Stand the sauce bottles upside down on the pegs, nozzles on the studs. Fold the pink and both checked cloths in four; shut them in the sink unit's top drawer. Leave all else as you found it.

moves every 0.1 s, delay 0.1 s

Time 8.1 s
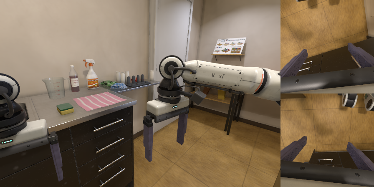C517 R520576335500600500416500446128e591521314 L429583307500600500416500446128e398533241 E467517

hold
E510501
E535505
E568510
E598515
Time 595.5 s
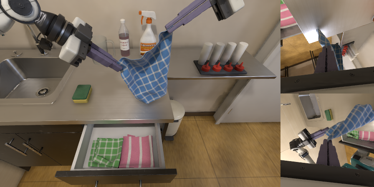C546 R519534347418557491555571456002e598527289 L480563344563574524494474596002e384528277 E500546

R498505513492511502500 L485491515504497509500
R497506513492511502500 L486491515504497509500
R497506514492510502500 L487492515504498509500
R497506514492510502500 L488493515503498509500e508486504
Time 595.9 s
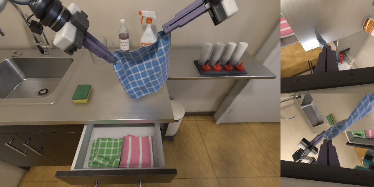C546 R517537353416554497544566439002e598529290 L474559350552580530495468595002e387523279 E500546

R497507513493510502500 L489494515503497508500e508486504
R497507513493510502500 L490493515503497508500
R497507514493509502500 L491493515503498508500
R496508514492509502500 L491494516503498508500
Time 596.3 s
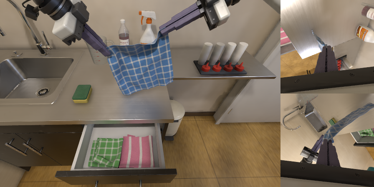C546 R516540359414551504532560427002e597532290 L469557357541584535496464593002e391518281 E500546

R496508514492510501500 L490494516504497507500
R496508514493510501500e499498501 L490494515504497507500
R496508513493510502500 L490494515503498508500
R497507513493510502500 L490494515503498508500
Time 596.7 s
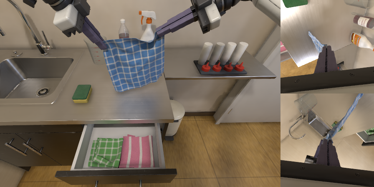C546 R514543365414550511519551416002e596532290 L465554364530587540497459591002e396514283 E500546

R498508514493509502500 L491494515503498508500
R497507513493509502500 L491494514503498508500
R497506511494508501500 L492494513503498507500
R497505509495506501500 L493495511503498505500
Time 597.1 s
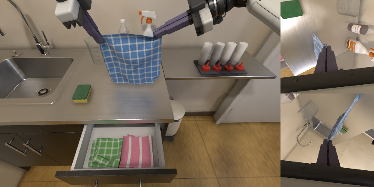C546 R513547370415549517507542410002e595533291 L461551370518588544499455589002e401511285 E500546

R498504508496505501500 L494496508502498504500
R499504505497504500500 L496497506502499503500
R500503503498503500500 L498498504
Le500497499
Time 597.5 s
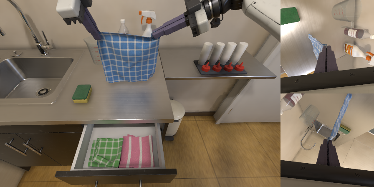C546 R512548373415549519501538407002e594533291 L459550373514587547500453588002e403510286 E500546

hold
hold
hold
hold
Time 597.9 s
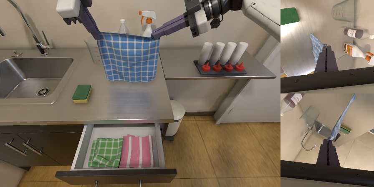C546 R512548373415549520501537407002e594533291 L459550373514587547500453588002e403510286 E500546

hold
hold
hold
hold
